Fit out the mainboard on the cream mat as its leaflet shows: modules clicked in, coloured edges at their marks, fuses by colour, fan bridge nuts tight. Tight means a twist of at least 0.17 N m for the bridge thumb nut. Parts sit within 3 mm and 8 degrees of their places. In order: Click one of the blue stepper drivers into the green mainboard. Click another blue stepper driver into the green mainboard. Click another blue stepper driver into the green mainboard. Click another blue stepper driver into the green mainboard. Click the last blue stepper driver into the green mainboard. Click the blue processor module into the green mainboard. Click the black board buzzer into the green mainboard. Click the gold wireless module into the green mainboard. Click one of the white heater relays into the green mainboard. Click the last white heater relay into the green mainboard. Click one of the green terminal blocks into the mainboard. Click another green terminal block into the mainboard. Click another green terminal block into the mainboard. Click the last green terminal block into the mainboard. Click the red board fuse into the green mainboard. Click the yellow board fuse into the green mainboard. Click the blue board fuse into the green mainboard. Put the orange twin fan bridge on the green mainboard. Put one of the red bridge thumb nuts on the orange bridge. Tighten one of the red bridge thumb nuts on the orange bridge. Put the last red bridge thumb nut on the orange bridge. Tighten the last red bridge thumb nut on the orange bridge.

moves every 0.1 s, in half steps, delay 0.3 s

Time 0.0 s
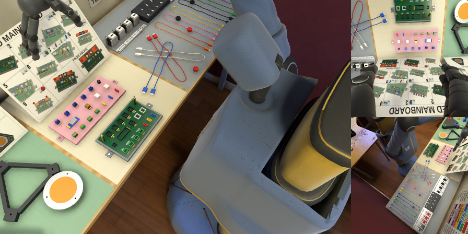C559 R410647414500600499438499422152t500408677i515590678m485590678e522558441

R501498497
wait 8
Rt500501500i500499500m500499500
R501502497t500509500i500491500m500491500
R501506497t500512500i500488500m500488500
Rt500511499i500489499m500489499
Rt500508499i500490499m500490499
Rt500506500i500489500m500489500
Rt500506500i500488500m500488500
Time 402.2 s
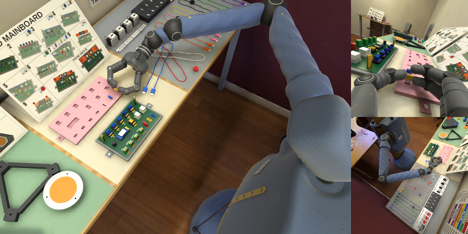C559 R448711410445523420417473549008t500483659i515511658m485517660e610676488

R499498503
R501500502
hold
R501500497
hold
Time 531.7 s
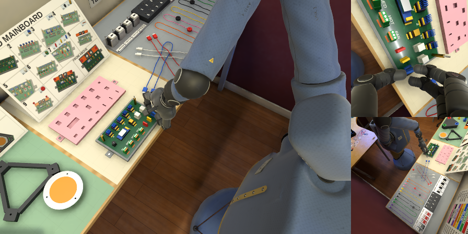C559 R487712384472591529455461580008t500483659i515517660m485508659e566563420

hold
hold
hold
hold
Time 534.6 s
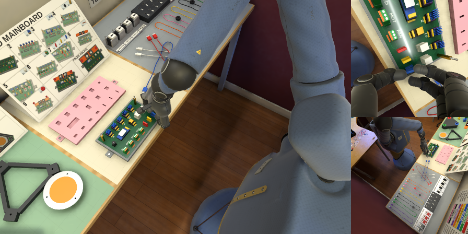C559 R487713383487597522450474583008t500483659i515518660m485508659e565566424

R501496497501500497500i500494498e500498496
R501496497497500492500t500503499e496502498
R501496497494500487500e495506508
R501496497493500488500i500494497m500499500
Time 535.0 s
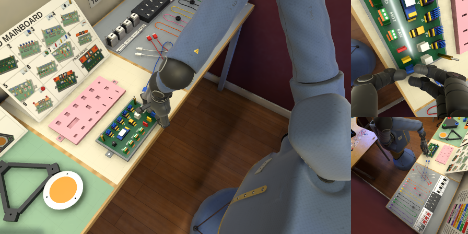C559 R487713383489597522450476583008t500483659i515518660m485508659e565566424

R501498497496500493500
R502498496498500497500
hold
hold
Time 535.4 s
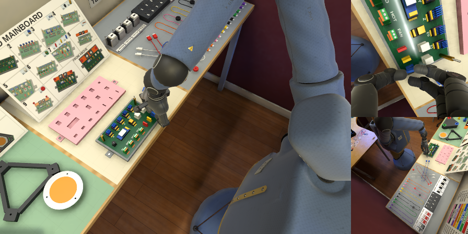C559 R487713383495598518448482584007t500483659i515518661m485507659e565567424

R501498497
R499498498
hold
R499498498i500493497
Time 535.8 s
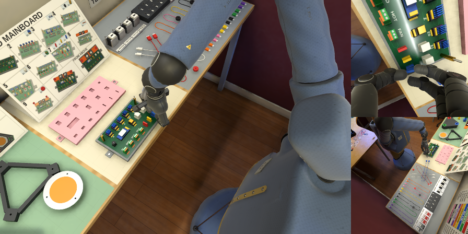C559 R488713383497598517448484584007t500483659i515519661m485507659e564567424

hold
hold
Rt500502499i500495498
Rt500501500i500498500
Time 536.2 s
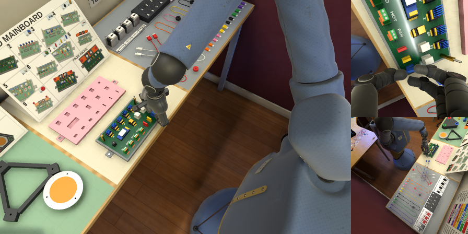C559 R487713383497598517448484584007t500483659i515518660m485507659e564567424

Rt500499500i500501500m500501500
Rt500498500i500502500m500503500
Rt500496500i500504500m500504500
hold
Rt500498500i500501500m500503500
Rt500501500i500497500m500507501
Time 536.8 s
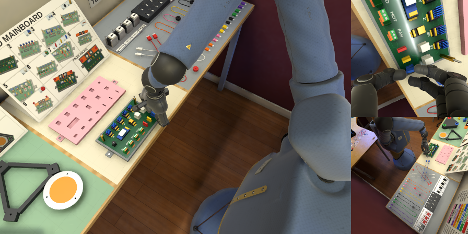C559 R487713383497598517448484584010t500481659i515519661m485508659e564567424

Rm500507501
R501498497504500507500
R502498496508500514500t500501499
R504498495512500516500
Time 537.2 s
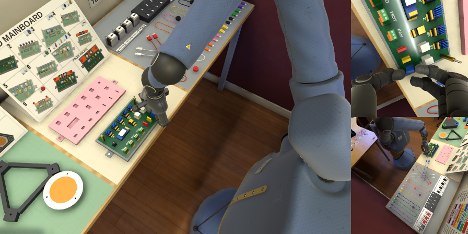C559 R487713383497598517448484584015t500480659i515520661m485514659e564567424

R502500496512500516500i500499499
R501500497512500519500
R502500499511500517500
R503498498507500512500
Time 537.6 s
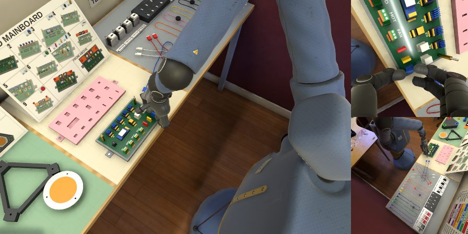C559 R487713383488596524450474583015t500481659i515519661m485517660e565566422

hold
hold
hold
Ri500495500m500495500
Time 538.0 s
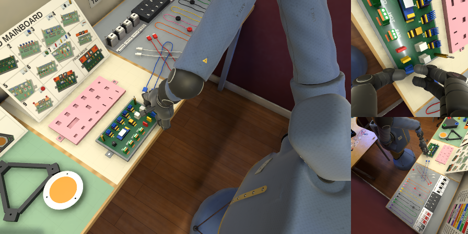C559 R487713383479593530453464581014t500481659i515518660m485517660e564564419

hold
Ri500501500m500495500
Rm500495500
Rm500495500
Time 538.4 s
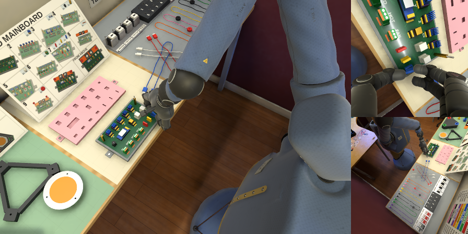C559 R487713383479593529453464581013t500481659i515517660m485515660e564564419

Rm500495500
Rt500502499i500498499m500500499
Rt500504499i500496499m500500499
Rt500505498i500495498m500499498
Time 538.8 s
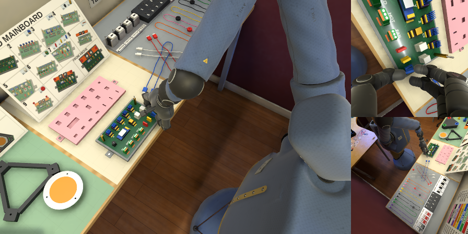C559 R487713383479593529453464581011t500481659i515518660m485509660e564564419

Rm500499499
Rt500505498i500495498m500498499
hold
hold
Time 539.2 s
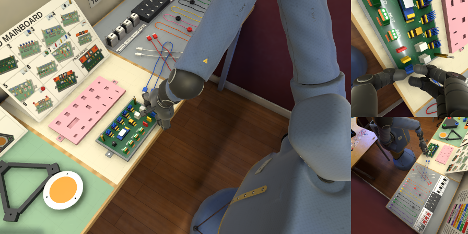C559 R487713383479593529453464581008t500482658i515517660m485508659e564564419

R499498498
Re502500499
hold
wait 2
R499496498496502490500
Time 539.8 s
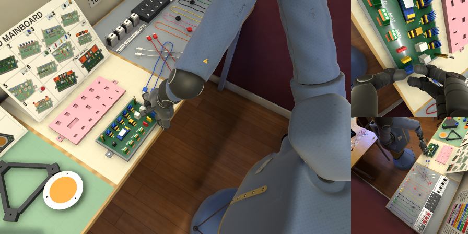C559 R487713383479593529453464581007t500483658i515517660m485507658e564563419

R497496499493502481500
R497496499491502478500
R497494499491502478500
R497496499492502479500
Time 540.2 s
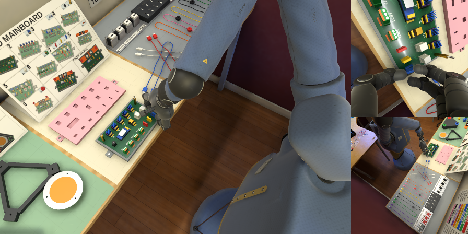C559 R487713383481594529453466581007t500483658i515518660m485507658e564564419

R497496499491500482500
R499496498494500487500
hold
Ri500493498m500499500
